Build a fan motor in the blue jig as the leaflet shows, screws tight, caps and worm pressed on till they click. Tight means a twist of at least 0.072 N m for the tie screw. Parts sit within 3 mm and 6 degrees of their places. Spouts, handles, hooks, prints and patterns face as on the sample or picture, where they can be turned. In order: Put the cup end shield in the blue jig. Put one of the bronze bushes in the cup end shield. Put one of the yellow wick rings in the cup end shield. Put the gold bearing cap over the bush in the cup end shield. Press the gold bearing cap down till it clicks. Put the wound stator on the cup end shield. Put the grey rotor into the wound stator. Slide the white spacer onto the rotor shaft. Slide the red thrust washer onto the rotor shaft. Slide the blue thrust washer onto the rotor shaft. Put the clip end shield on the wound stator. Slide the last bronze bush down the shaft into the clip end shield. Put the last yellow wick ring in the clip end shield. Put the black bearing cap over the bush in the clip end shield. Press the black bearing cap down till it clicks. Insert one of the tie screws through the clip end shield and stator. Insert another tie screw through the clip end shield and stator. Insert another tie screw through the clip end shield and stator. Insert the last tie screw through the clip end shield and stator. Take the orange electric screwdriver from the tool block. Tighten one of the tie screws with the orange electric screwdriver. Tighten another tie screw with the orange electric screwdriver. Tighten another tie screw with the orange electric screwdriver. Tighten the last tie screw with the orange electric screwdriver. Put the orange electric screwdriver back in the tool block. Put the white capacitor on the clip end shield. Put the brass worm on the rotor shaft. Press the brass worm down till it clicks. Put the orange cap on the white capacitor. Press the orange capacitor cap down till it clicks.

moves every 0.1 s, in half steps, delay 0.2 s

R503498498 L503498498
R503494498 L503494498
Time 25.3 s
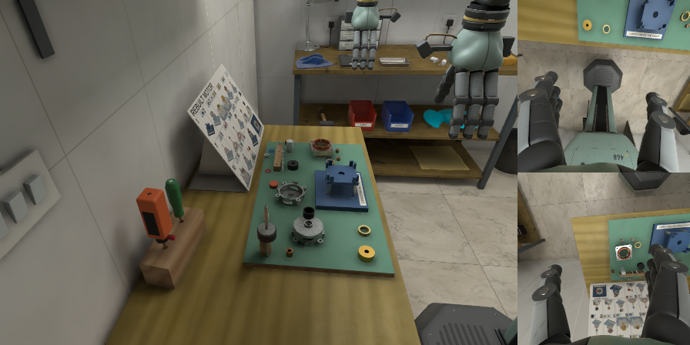C536 R577576506500600499487499401126t500425645i523574647m500574647r477574647e652499494 L589568388500600500512500599126t500576645i523426647m500426647r477426647e616489316

R502482496e494486499 L502484496e498486501
R502466496e494468499 L502470496e497470502
R502454496e493458497 L502456496e497458502
R503446498e493454493 L503446498e502456503
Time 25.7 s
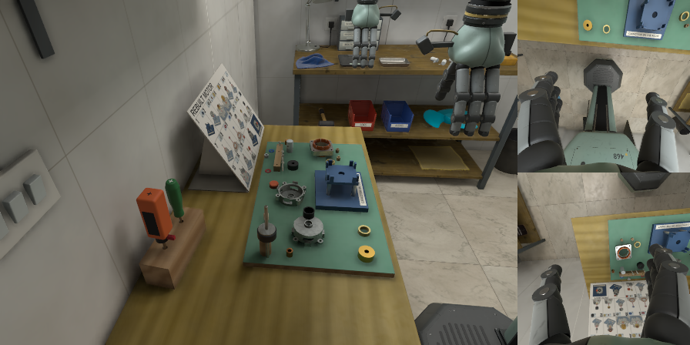C536 R577572506500600499487499401126t500425645i523574647m500574647r477574647e652495494 L589564388500600500512500599126t500576645i523426647m500426647r477426647e617486316

R503448498e493456493 L503448498e503456505
R502456496e493460497 L502456499e501460504
R500460497e494462499 L500460497e497462502
R502458499e494462499 L500460497e497462502
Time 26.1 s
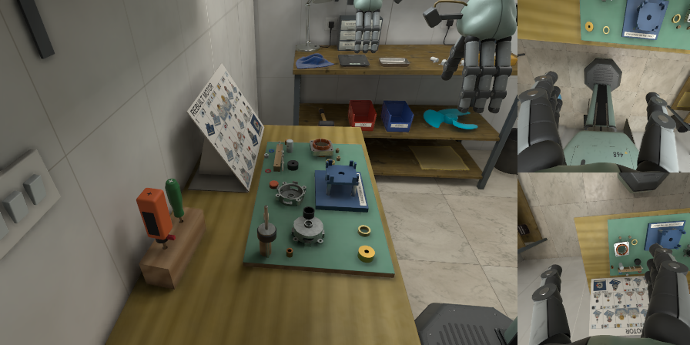C536 R577562506500600499487499401126t500425645i523574647m500574647r477574647e652485493 L589553388500600500512500599126t500576645i523426647m500426647r477426647e617476316

R502456499e494460499 L502458496e500460503
R502458496e494462499 L503460498e500460503
R503458498e494460499 L503458498e498460501
R503460498e496462501 L502462496e494462502
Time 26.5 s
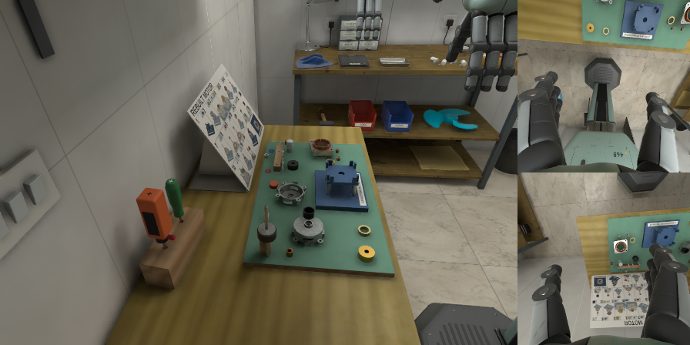C536 R576553506500600499487499401126t500425645i523574647m500574647r477574647e652476493 L589545388500600500512500599126t500576645i523426647m500426647r477426647e617467316

R502470496e495466506 L502472496e490466500
R502484496
hold
hold
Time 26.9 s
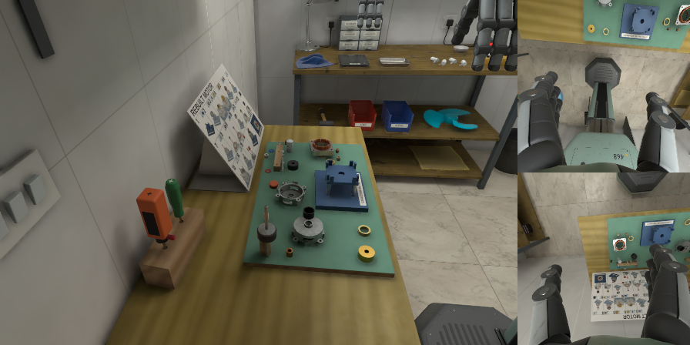C536 R577547506500600499487499401126t500425645i523574647m500574647r477574647e652469494 L589539388500600500512500599126t500576645i523426647m500426647r477426647e616460316

hold
L503496498
hold
R503498498
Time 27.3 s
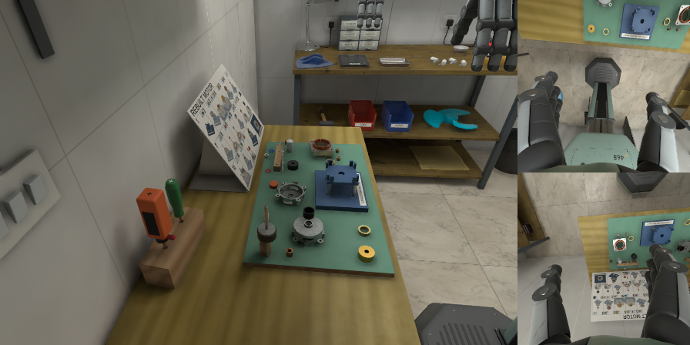C536 R577547506500600499487499401126t500425645i523574647m500574647r477574647e652469494 L589539388500600500512500599126t500576645i523426647m500426647r477426647e616460316

R506496501
R508494504501502502500
R511492509500502503500
R515490514500502503500
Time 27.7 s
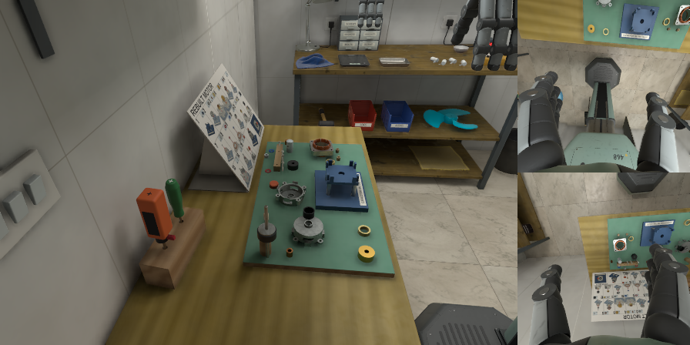C536 R577547507499600499487499401126t500425645i523574647m500574647r477574647e653469494 L589539388500600500512500599126t500576645i523426647m500426647r477426647e616460316

R518488519498502504500
R522488521499504506500
R526488523499504506500e527498510
R528488526497504507500e531498510
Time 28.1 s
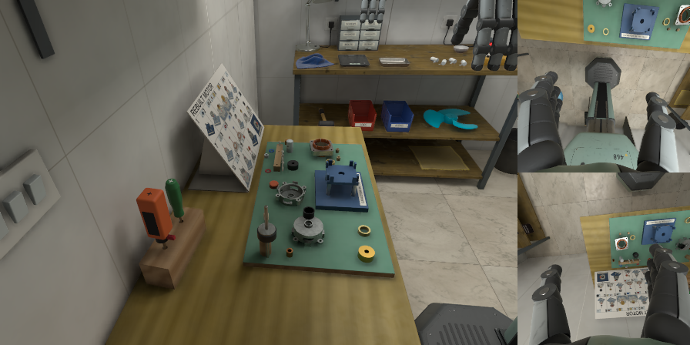C536 R580545511496600498485497401126t500425645i523574647m500574647r477574647e658470497 L589539388500600500512500599126t500576645i523426647m500426647r477426647e616460316

R532488529497504507500
R535490529497504507500
R538492530496504508500
R541496530493504507500e543512519
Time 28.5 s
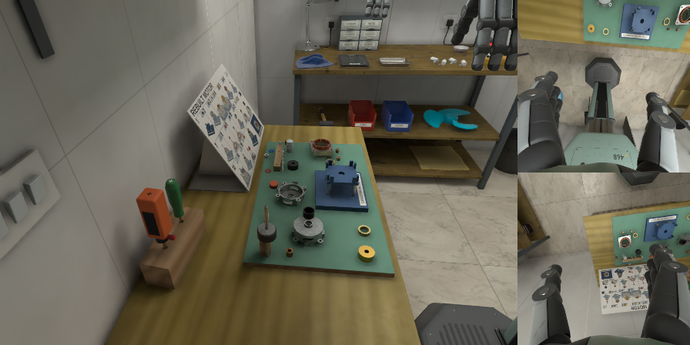C536 R587543518491600496482494402126t500425645i523574647m500574647r477574647e667470500 L589539388500600500512500599126t500576645i523426647m500426647r477426647e616460316

R541498530493504507500e544512518
R541502527494504509500e547518521
R543508523492502510500e551526523
R541512520490502510500e549530524
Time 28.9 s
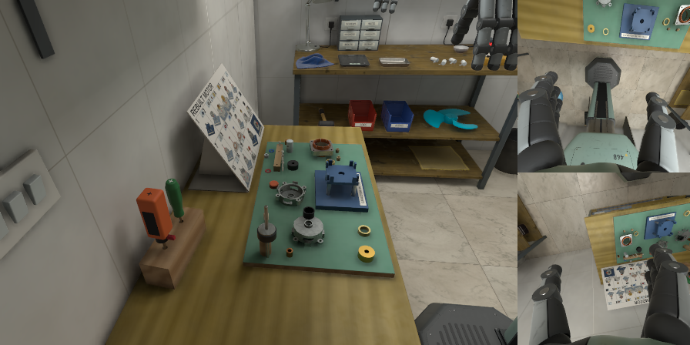C536 R595543525484598491480488403126t500425645i523574647m500574647r477574647e679474505 L589539388500600500512500599126t500576645i523426647m500426647r477426647e616460316

R538518515490500510500e546534524
R534524510488498511500e544540525
R530528504488498511500e543546526
R523530498488496511500e539548524
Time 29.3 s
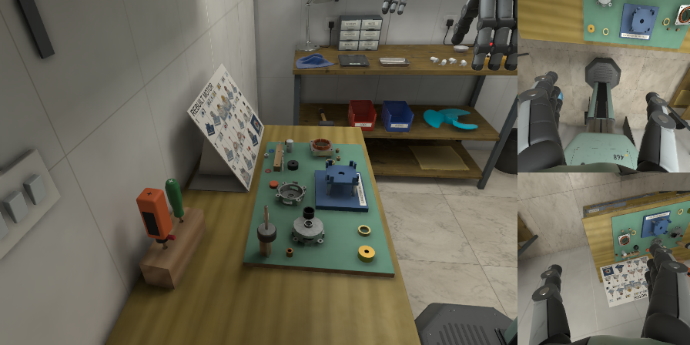C536 R603547529476596483481478404126t500425645i523574647m500574647r477574647e690482511 L589539388500600500512500599126t500576645i523426647m500426647r477426647e616460316

R517534490486494512500
R512536482486490515500
R503536473486488515500
R496538466488486514500e513564525
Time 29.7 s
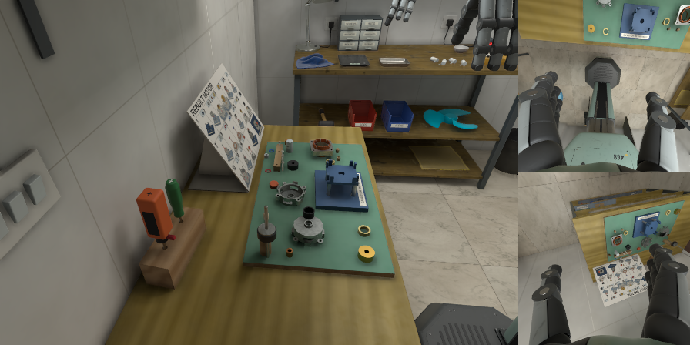C536 R606555528468590472488467406126t500425645i523574647m500574647r477574647e699494516 L589539388500600500512500599126t500576645i523426647m500426647r477426647e616460316

R487536458488484514500e503568525
R480532451486482515500e496568522
R476530441488480514500e489564520
R468524434489476515500e482564520
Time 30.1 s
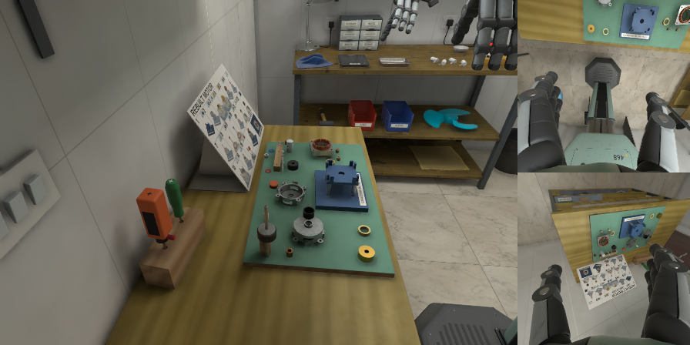C536 R603563519463583458504457410126t500425645i523574647m500574647r477574647e701508521 L589539388500600500512500599126t500576645i523426647m500426647r477426647e616460316

R464518428492474516500e471560518
R461512420493472517500e464556515
R460504416494472516500e458550513
R458498412495470518500e449544511
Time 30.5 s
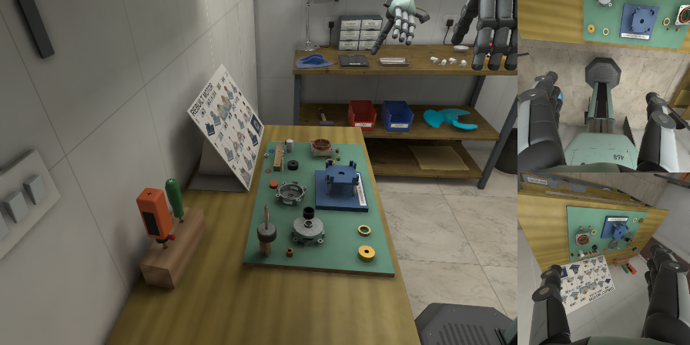C536 R595568504463575445526452416126t500425645i523574647m500574647r477574647e696521525 L589539388500600500512500599126t500576645i523426647m500426647r477426647e616460315

R462494412497468517500e447536508
R465486409500468517500e442528504
R473486409503468515500e443520503
R478482410505468514500e441510500
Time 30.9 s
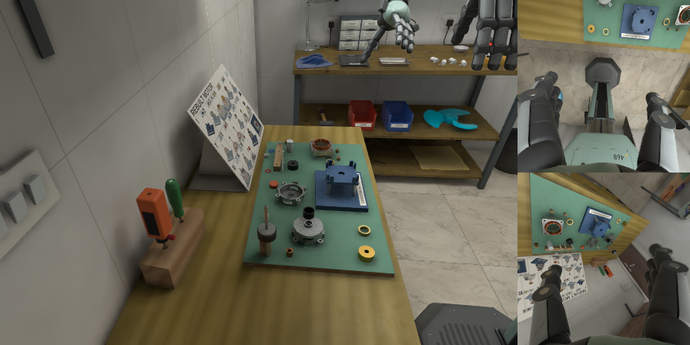C536 R587567485468570436551456426126t500425645i523574647m500574647r477574647e684529527 L589539388500600500512500599126t500576645i523426647m500426647r477426647e616460316

R484482416506468513500e443498499
R491484421508468511500e442492494
R498482428510470510500e448486495
R504486436513472508500e450478491
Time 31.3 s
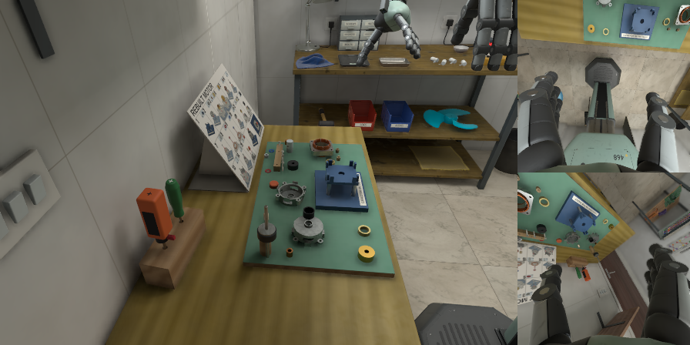C536 R583564466478570432572465440126t500425645i523574647m500574647r477574647e672529526 L589539388500600500512500599126t500576645i523426647m500426647r477426647e616460316

R508488443515472507500e453472492
R510488449513474505500e455470488
R512488455516476506500e459466487
R515490462518478505500e462462485
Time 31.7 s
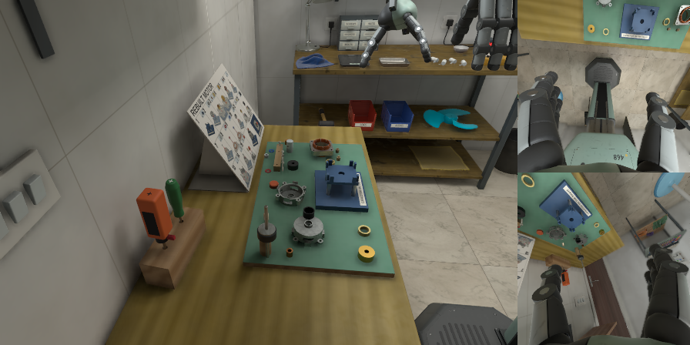C536 R584561454488576436585475453126t500425645i523574647m500574647r477574647e662523524 L589539388500600500512500599126t500576645i523426647m500426647r477426647e616460316

R515490470520478503500e465458485
R515492477520480503500e472456485
R516492481519482506500e478456483
R515492487518484505500e483456483
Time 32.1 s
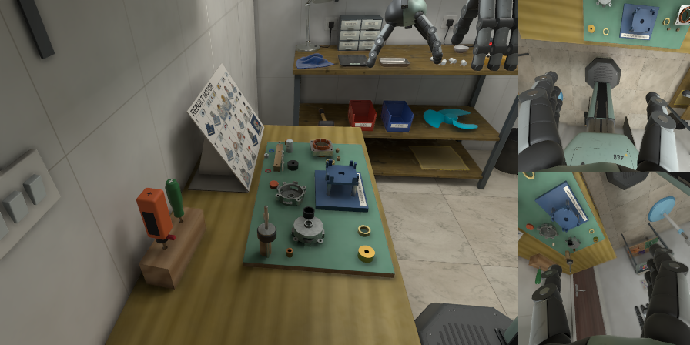C536 R587560447495584446592483465126t500425645i523574647m500574647r477574647e655514521 L589539388500600500512500599126t500576645i523426647m500426647r477426647e616460316

R516492491520486503500e485454482
R514492495520488503500e487456482
R513492498518488502500e487458482
R512492504517490503500e493462483
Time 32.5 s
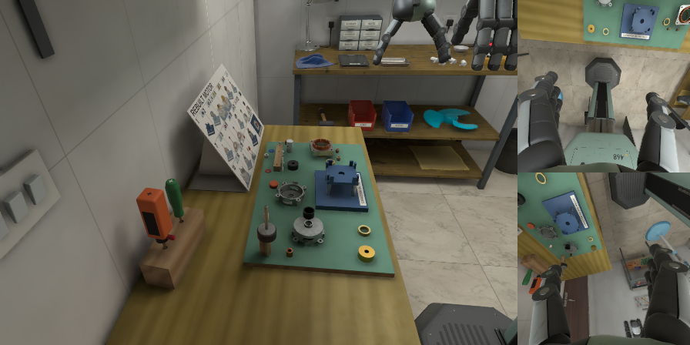C536 R590559446497591459596491474126t500425645i523574647m500574647r477574647e653505517 L589539388500600500512500599126t500576645i523426647m500426647r477426647e617460316

R512492506517492503500e498462484
R512492506516494501500e498464484
R512492506514494502500e498466484
R509492506514494502500e500470486
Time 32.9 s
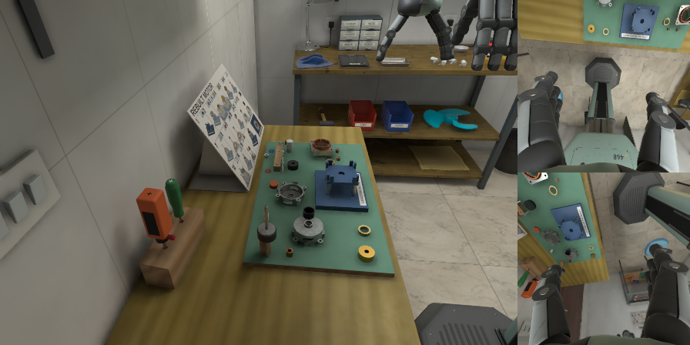C536 R592558448498595470598496479126t500425645i523574647m500574647r477574647e653497514 L589539388500600500512500599126t500576645i523426647m500426647r477426647e616460316

R507492507511496502500e500474486
R507494507510498500500e501478487
R508494504508498501500e500482490
R507494503507498500500e500486493
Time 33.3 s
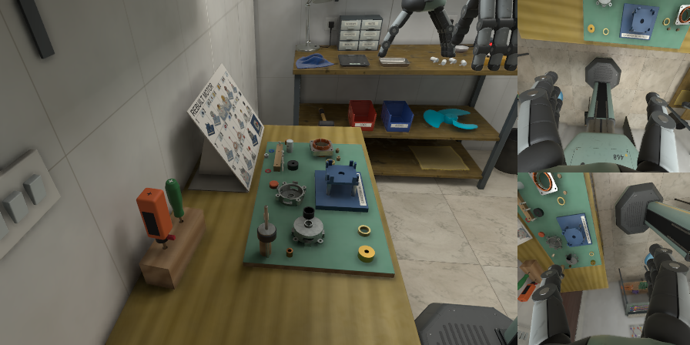C536 R593556450497598478598499482126t500425645i523574647m500574647r477574647e654491512 L589539388500600500512500599126t500576645i523426647m500426647r477426647e616460316

R505496504506498501500
R504498502
R504498499503500500500
hold
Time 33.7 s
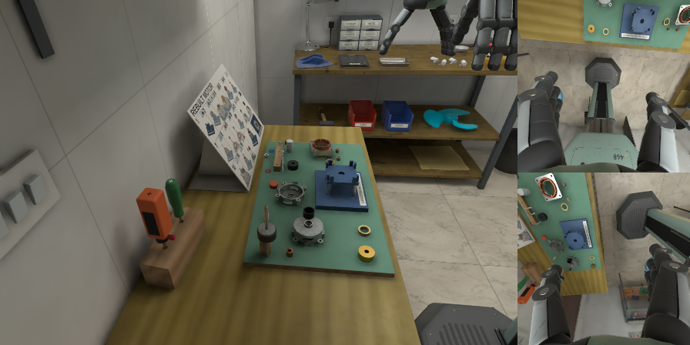C536 R594556451497598482599500483126t500425645i523574647m500574647r477574647e654489511 L589539388500600500512500599126t500576645i523426647m500426647r477426647e616460316

hold
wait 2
R502496496
R504496495
hold
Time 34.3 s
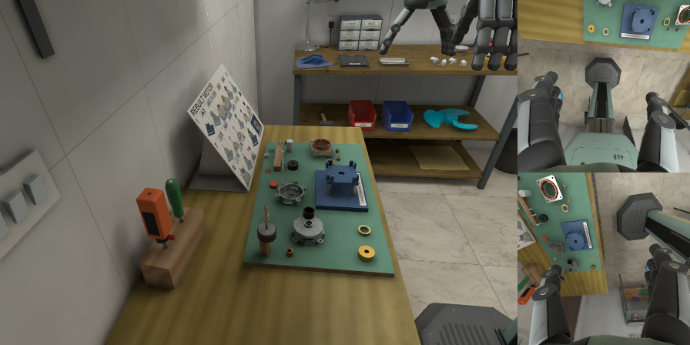C536 R594556452497599483599500483126t500425645i523574647m500574647r477574647e654489510 L589539388500600500512500599126t500576645i523426647m500426647r477426647e617460316

hold
hold
B503498499
B511492496
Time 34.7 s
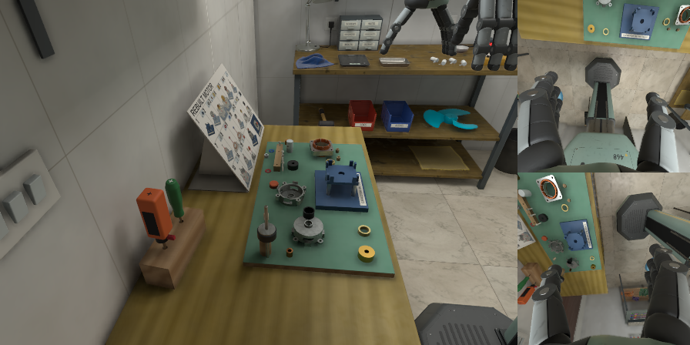C536 R594556451497599483599500483126t500425645i523574647m500574647r477574647e654489510 L589539388500600500512500599126t500576645i523426647m500426647r477426647e617460316

B523483493
B533476490
B542470487
R494504509 B546466485
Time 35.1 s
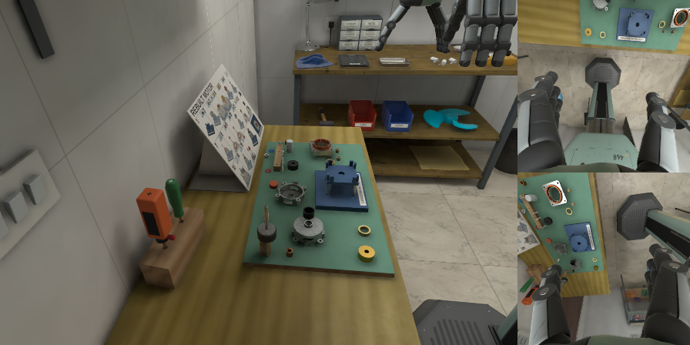C536 R589555459496599484598501481126t500425645i523574647m500574647r477574647e648489518 L582538395499600501514499599126t500576645i523426647m500426647r477426647e607460325

B546466485
B543468486
B536473488
B528479491
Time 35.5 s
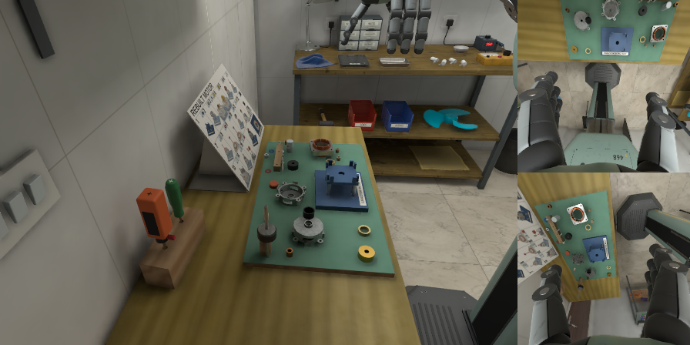C536 R573556483496598483597499477126t500425645i523574647m500574647r477574647e637489537 L563539420500600500518500598126t500576645i523426647m500426647r477426647e587460346

B516488494
hold
hold
hold
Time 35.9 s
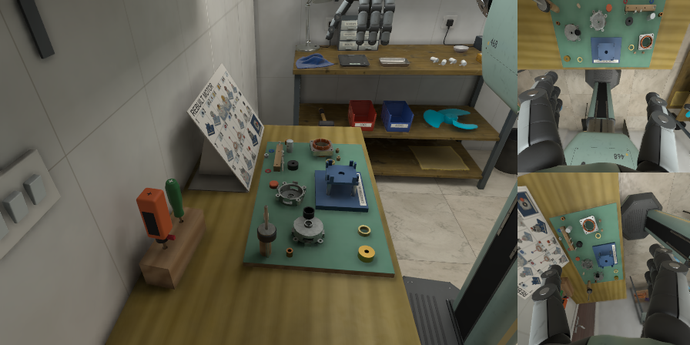C536 R568556492496598483597500475126t500425645i523574647m500574647r477574647e633488546 L557539430500600500520500598126t500576645i523426647m500426647r477426647e579460354

hold
hold
hold
hold
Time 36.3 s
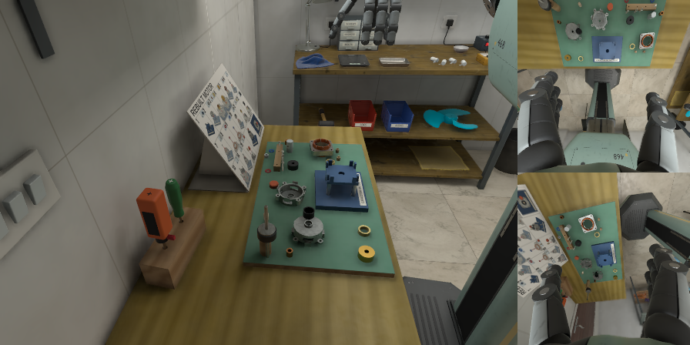C536 R569555490495599483597500475126t500425645i523574647m500574647r477574647e633489545 L559539428500600501520500598126t500576645i523426647m500426647r477426647e580460355

hold
hold
hold
R502504496 L501504484500496500500
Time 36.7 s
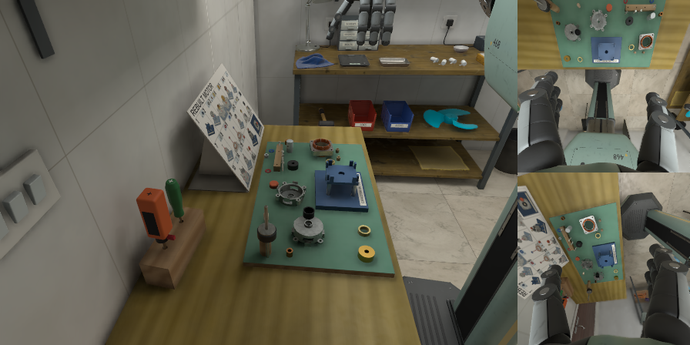C536 R569556491496598483597500475126t500425645i523574647m500574647r477574647e633489545 L558539429500600500520500598126t500576645i523426647m500426647r477426647e579460354

R500516500e499498498 L498512470499488498500
R500544497e500502500 L495532447500472497500
R501568492e493516507 L494552426499456496500
R503588490e483534514 L496560417501446494500
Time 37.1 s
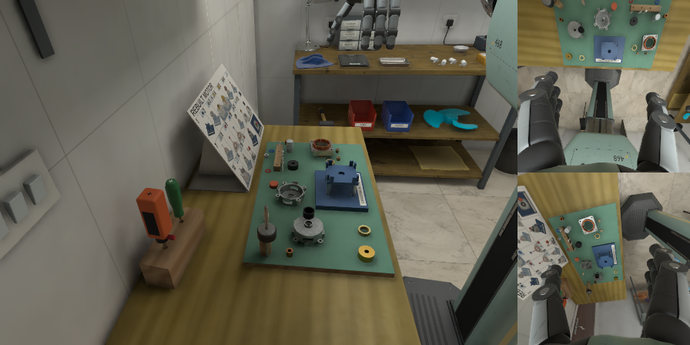C536 R569561492496599483597500475126t500425645i523574647m500574647r477574647e633489545 L558542423501600500509500600126t500576645i523426647m500426647r477426647e577463348

R503600493498502501500e477552519 L495560423501438494500
R504600495e474554516 L496560429501434494500
R505588497e477540509 L497556436501434494500
R503566498e481526504 L499552440503436493500
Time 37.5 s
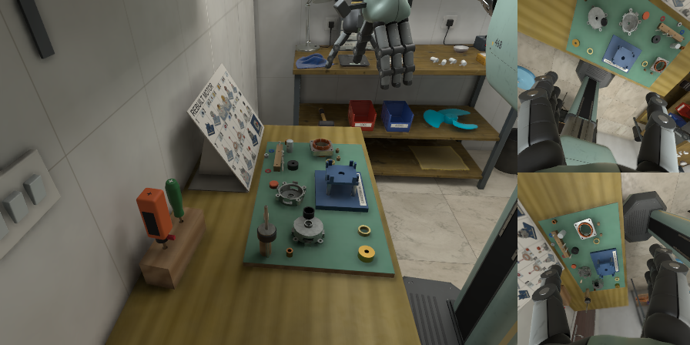C536 R569582490496598483597500474126t500425645i523574647m500574647r477574647e629498549 L556556406505600502464499593126t500576645i523426647m500426647r477426647e571473332

R505550497 L499554440504434495500
R502532496 L499556440504434495500
R502518496 L498558438505434497500
R502506499 L498562438505434497500e514558429
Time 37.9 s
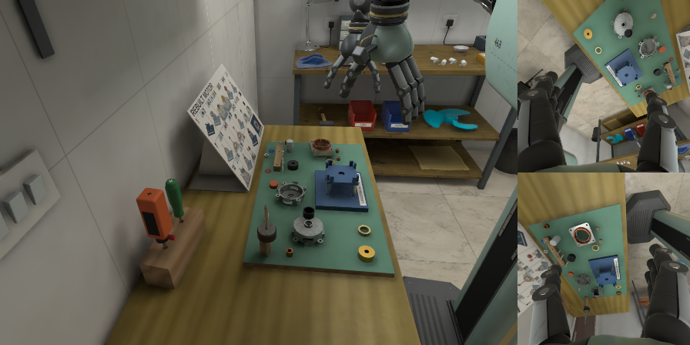C536 R569594490495598483597500474126t500425645i523574647m500574647r477574647e626503550 L555569393507599508424500565126t500576645i523426647m500426647r477426647e569485316

L498566438505434497500e520558432
R502498499 L497566443504442499500
L498568448504450499500
L500560458504462499500
